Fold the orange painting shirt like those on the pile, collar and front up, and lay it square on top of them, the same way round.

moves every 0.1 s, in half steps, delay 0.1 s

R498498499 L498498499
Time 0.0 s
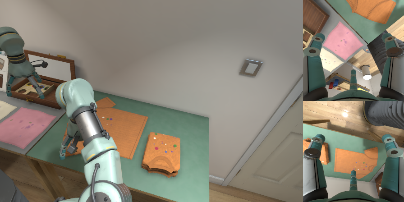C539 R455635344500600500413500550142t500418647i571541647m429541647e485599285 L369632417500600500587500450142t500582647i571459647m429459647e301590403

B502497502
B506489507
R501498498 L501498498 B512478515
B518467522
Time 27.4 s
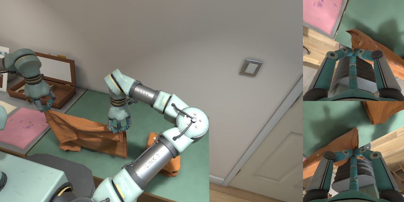C539 R479646379500600501527501404004t500490643i508504643m491506643e537595341 L391646401500600501570499572000t500509643i506494643m495495642e324605391

R513548549 L513548549506500499500
R514548551506500499500 L513548549
R513548552 L512548551506500499500
R513548552506500499500 L513548552
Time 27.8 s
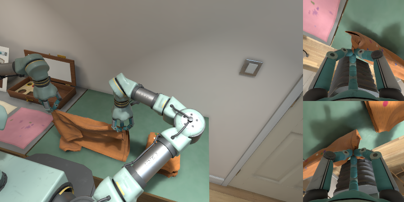C539 R481654387501600503527503404004t500490643i508504643m491506643e537600344 L393654410500600502570498572000t500509643i506494643m495495642e326610394

R513548552 L513548552506500499500
R513546552506500499500 L513548552
R514546551 L513546552506500499500
R514546551504500498500 L512546551
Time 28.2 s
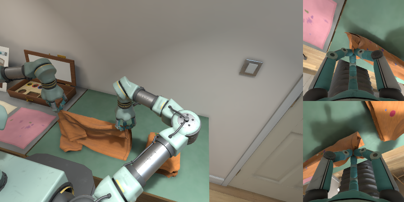C539 R483662396501600505527505404004t500490643i508504643m491506643e535605347 L395662418501600505570496572000t500509643i506494643m495495642e328614396

R516546552506500499500 L513546552506500499500
R513544552 L513546549
R514544551506500499500 L513544549506500499500
R513542549 L513542549
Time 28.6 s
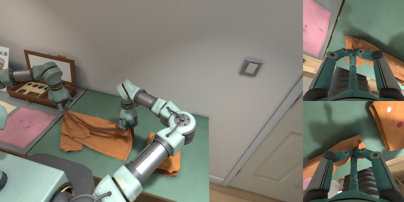C539 R485670405502600507527506404004t500490643i508504643m491506643e534609351 L397670427501600506570495571000t500509643i506494643m495495642e332618398

R513542549506500499500 L513542549506500499500
R513540549 L513540549504500498500
R514540548506500499500 L511540548506500499500
R512538547 L512538547
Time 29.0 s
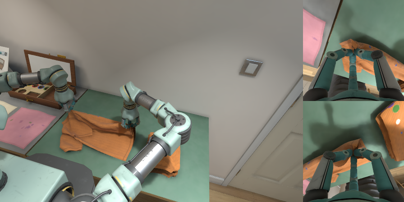C539 R487677413502600509527508404004t500490643i508504643m491506643e531614354 L399677435502600508570493571000t500509643i506494643m495495642e335622399

R512536547504500498500 L512536544506500499500
R512532544504500498500 L512532544
R512530544 L510530543504500498500
R511528541 L510528543
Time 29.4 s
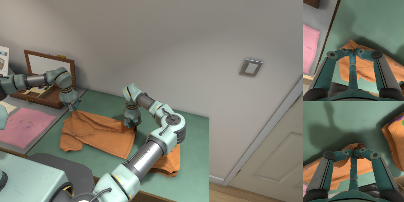C539 R489683421503599511527510404004t500490643i508504643m491506643e528617357 L401683443502599511570491571000t500509643i506494643m495495642e339626401

R511526541504500501500 L511526541503500499500
R510524538 L509524540503500499500
R510520538 L512522537503500499500
R510518536503500499500 L508518534
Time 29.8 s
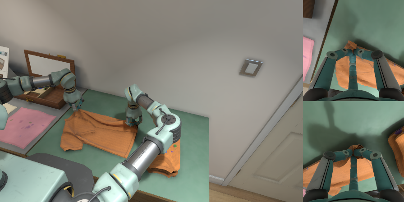C539 R491687428503599512527511404004t500490643i508504643m491506643e525621360 L403688450503599511570490571000t500509643i506494643m495495642e344628402

R508518532 L509516533503500499500
R507516529504500498500 L507516529503500499500
R508514527 L507514526
R506510523 L506512523503500499500
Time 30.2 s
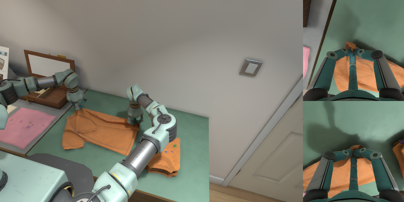C539 R492691433503599513527512404004t500490643i508504643m491506643e522623363 L404691456503599512570489571000t500509643i506494643m495495642e348630403

R505508521 L505508521
R504504512 L503504514
L503500507
hold
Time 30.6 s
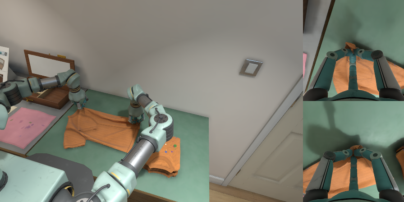C539 R493692437504599514527512405004t500490643i508504643m491506643e520624364 L405692459503599513570488571000t500509643i506494643m495495642e351631403

hold
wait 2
R502502504 L501500503
R505504511503500499500 L501504510503500499500
R507510519506500499500 L504510519506500499500
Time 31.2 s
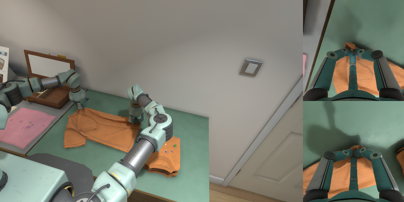C539 R494693437504599514527513405004t500490643i508504643m491506643e519625364 L405693460503599513570488571000t500509643i506494643m495495642e351631403

R508512524507500497500 L505514525508500498500
R509516530508500498500 L507516529508500498500
R509516533508500498500 L508516532508500498500
R509514533509500497500 L508514534509500497500
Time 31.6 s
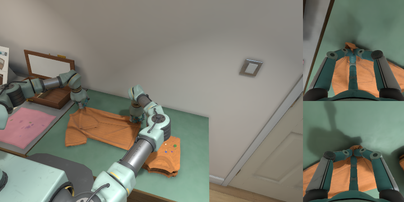C539 R495695442504598517527516405004t500490643i508504643m492506643e517627366 L406695464504598517569485570000t500509643i506494643m495495642e354633404

R508512532509500497500 L508512532511500498500
R507510526509500497500 L508510527
R504508522508500498500 L505508521508500498500
L503504514
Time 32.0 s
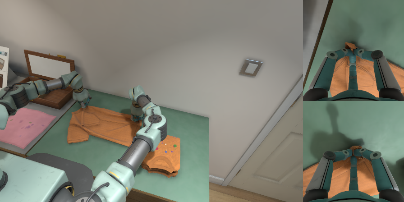C539 R496697447506598521527519406004t500490643i508504643m492506643e515629367 L408698469505598521569481570000t500509643i506494643m495495642e357635404

hold
R502498501503500499500
hold
hold
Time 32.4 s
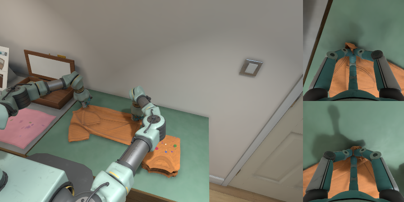C539 R497698449506597524528521406004t500490643i508504643m492506643e514630367 L408698471506597523569479569000t500509643i506494643m495495642e358636404

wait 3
Lt500483490i479514483m519513484
Rt500516491i480489485m522487484 L499494497t500485492i482513486m516512487
R499494497t500514492i482490487m519488486 Lt500489494i486510490m512509491
Rt500513493i483491489m518489488 Lt500490495i488509491m510508492
Rt500509496i488494493m513492492 L499494497t500494497i493507495m506506496
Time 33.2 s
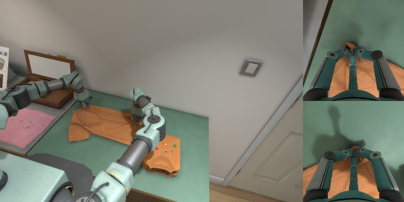C539 R497698449506597524528522406004t500490644i508504643m491506644e514630367 L408698471506597523569479569001t500510644i506494643m495495643e358636404

R498494496t500501500i498500499m502498499 Lt500501501i502502500m497501501
Rt500494502i505504502m495502502 Lt500506503i508498503m491497504
Rt500493502i507505503m494503503 Lt500507502i509497503m490496504
Rt500494502i507504503m494503503 Lt500506502i508496503m492496503
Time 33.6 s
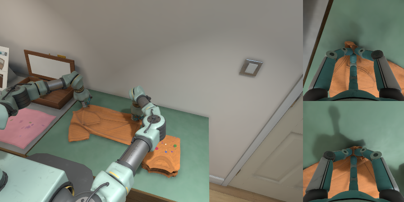C539 R497698449506597524528522406013t500485646i512507645m488507645e514630367 L408698471506597523569479569011t500515646i512493646m489493646e358636404

Rt500498501i503502502m497501501 Lt500503500i503498501m496498501
Lm499500500
Rt500498500i502501500m498501500 Lt500502500i502498500m497499500
hold
R501496496 Lt500502500i502499500
Rm499501500 Lm499499500
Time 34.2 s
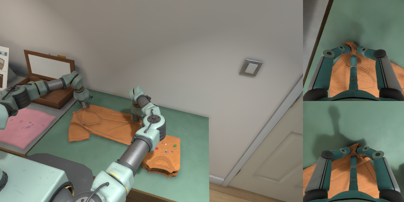C539 R497698449506597524528522406022t500481647i517510647m484509647e514630367 L408698471506597523569479569022t500519647i517490647m483491647e358636404

Rt500497500i503502500m497502500 Lt500504500i503499500m497498500
R499496497 L499494497t500503500
Rt500497500
hold
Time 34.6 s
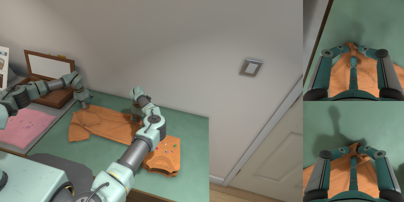C539 R497697449506597524528522406028t500478647i519511647m481511647e514630367 L408698471506597523569479569028t500522647i519489647m481489647e358635404

R499496497t500496500i503502500m497502500 Lt500503500i503498500m497498500
Rt500497500 Li503498500
R499494497i502501500
hold
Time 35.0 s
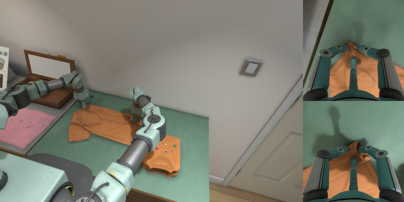C539 R497697449506597524528522406035t500474647i522513647m478513647e514629367 L408698471506597523569479569034t500525647i522488647m479488646e358635404

Rt500497500i503501500m497502500 L498496496t500504500i503498500m497498500
L498494496m497498500
hold
Ri501501500
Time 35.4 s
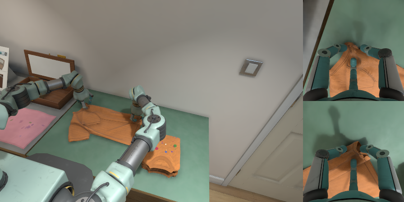C539 R497697449506597524528522406040t500472647i524514647m476514647e514629367 L408697471506597523569479569040t500529647i524486647m476486646e358635404

R499494497t500498500i502501500m498501500 L501494496t500501500i502499500m498499500
R499486494 L501486496t500501500
R499476494497500501500t500497500i503502500m497501500 L501474496499500502500t500503500i503498500m497498500
R500466493m498501500 L499462494497500501500
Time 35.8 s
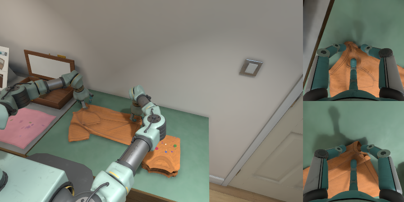C539 R497696449506597524528521406044t500470647i526515647m474515647e514628367 L408696471506597523569479569044t500530647i526485647m474485646e358634404

R498460492496500502500t500497500i503502500m497501500 L498454492t500503500i502499500m497499500
R498454489496500502500 L496448488494500501500m498499500
R497448486494500501500 L497444483
R497444483494498501500 L496440478493502503500
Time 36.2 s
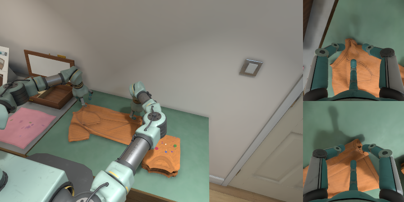C539 R496689448505597522527519406050t500467647i529517647m471516647e514624367 L407689470505598521569481570049t500533647i528484647m471484647e357629404

R495442479493496500500 L497434472493506503500
R495436472493494500500 L497432462492510504500
R492434466493490500500 L496430452492514504500
R490432457491486499500 L497432440492516504500
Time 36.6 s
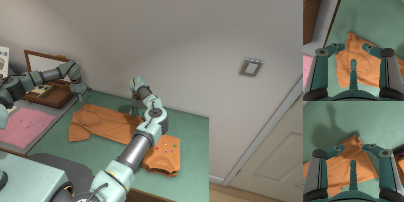C539 R496680444505598518530516406051t500467647i529517647m471516647e515618366 L407679465504598517573485567050t500533647i528484647m471483647e355622404

R487432451491482499500 L497434433491520506500e478462493
R486438445491480499500 L497440426491522506500e474470492
R486444442490478501500 L496448423491522506500e472474491
R484454441490478501500 L496458423492522504500e476472493
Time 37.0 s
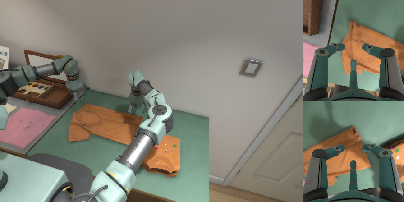C539 R493670436503599514540511409051t500467647i529517647m471516647e519610363 L407669454503599513580490559050t500533647i528484647m471483647e349616403

R485462439490478501500 L496468423491522503500e472480491
R486472438490478501500 L495476422491522503500
R485474437490478501500 L496478420491520503500
R485478437491478499500 L497480418492520504500
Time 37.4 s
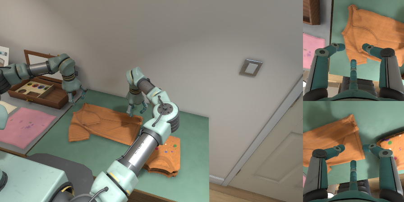C539 R491665427502600509551507414051t500467647i529517647m471516647e523606359 L406665442502600508587494549050t500533647i528484647m471483647e344613401

R483480436491478499500 L497482421492520504500
R484484434493480500500 L497484421493520503500
R484486434493480500500 L496488423493518503500
R485488437494482501500 L497490426494518501500
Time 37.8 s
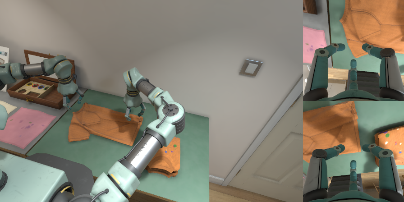C539 R489663417501600505560503420051t500467647i529517647m471516647e527603355 L405663430501600504592498540050t500533647i528484647m471483647e340611400

R485490439494482501500 L499490430494516501500
R486494445494484501500 L499492434494516501500
R487494451494484501500 L498494441494514501500
R488496456494486501500 L498496448496512502500
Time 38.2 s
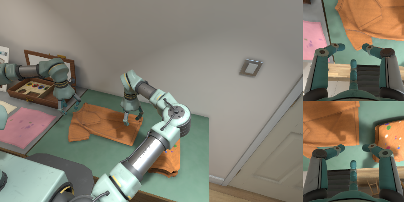C539 R486662408501600502568501426051t500467647i529517647m471516647e530601351 L405662419500600502595499532050t500533647i528484647m471483647e338610399

R491496463496488502500 L498496456497510501500
R493498474497492501500 L498498470
R497498483 L498498482
hold
